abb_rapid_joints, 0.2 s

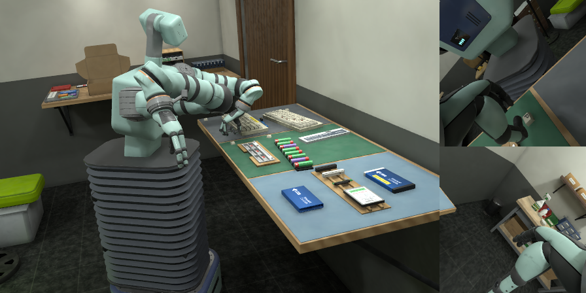R joints 103 24 82 111 -30 -115 -18, 380 -591 1052, 0 0 -100, 60 -80 0, 81, tips 13 -10 103, 18 89 104, 3 90 105. L joints 65 52 -50 121 144 -107 -34, 337 105 859, 0 0 -100, 83 55 0, 12, tips 14 -22 91, 14 -57 92, 6 -37 62. Torso joints 170. Base. Camera 744 -1460 1413, -27 90 -35, 96 25 -9
T_ROB_R: MoveAbsJ [102.7,24.0,81.5,111.3,-30.3,-114.5,-17.6], vmax, fine, tool0;
T_ROB_R: g_MoveTo 80.6;
T_ROB_R: Set_thumb [12.7,-10.3,103.3];
T_ROB_R: Set_index [17.8,89.0,104.3];
T_ROB_R: Set_middle [3.4,89.6,105.3];
T_ROB_L: MoveAbsJ [64.7,52.3,-49.7,120.8,143.8,-107.5,-33.8], vmax, fine, tool0;
T_ROB_L: g_MoveTo 12.4;
T_ROB_L: Set_thumb [14.4,-22.0,90.6];
T_ROB_L: Set_index [14.4,-57.2,91.9];
T_ROB_L: Set_middle [5.7,-36.7,61.8];
Set_torso [169.9];
Set_base [0.0,0.0,0.0];

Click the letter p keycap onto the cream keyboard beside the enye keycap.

T_ROB_R: Set_thumb [12.6,-10.3,103.3];
T_ROB_L: MoveAbsJ [64.9,52.2,-49.9,120.6,144.1,-107.8,-34.1], vmax, fine, tool0;
T_ROB_L: Set_thumb [14.3,-21.6,90.7];
T_ROB_L: Set_middle [5.7,-36.8,61.6];
Set_base [-0.1,0.0,0.0];
